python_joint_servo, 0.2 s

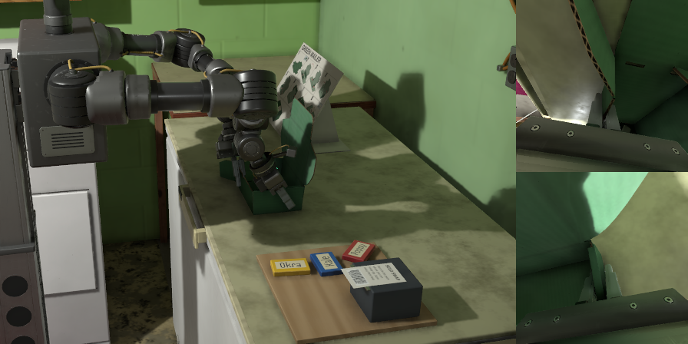R joints 91 9 -120 95 -58 -33 -3, 605 -99 27, 53 -2 -85, -4 -100 0, 13. L joints 81 24 -99 99 -53 -4 68, 510 51 32, 3 -43 -90, 100 -3 5, 3. Torso joints 837. Base. Camera 43 -1754 870, 25 88 -40, 96 -27 1
right.servo_j([1.596, 0.165, -2.096, 1.664, -1.019, -0.581, -0.050])
right.gripper.move(0.013)
left.servo_j([1.409, 0.426, -1.735, 1.730, -0.923, -0.077, 1.195])
left.gripper.move(0.003)
torso.move(0.837)
base.move(0.000, 0.000, 0.000)

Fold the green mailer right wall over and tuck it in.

right.servo_j([1.559, 0.155, -2.122, 1.623, -0.979, -0.633, -0.075])
left.servo_j([1.412, 0.418, -1.738, 1.709, -0.931, -0.052, 1.187])
torso.move(0.836)
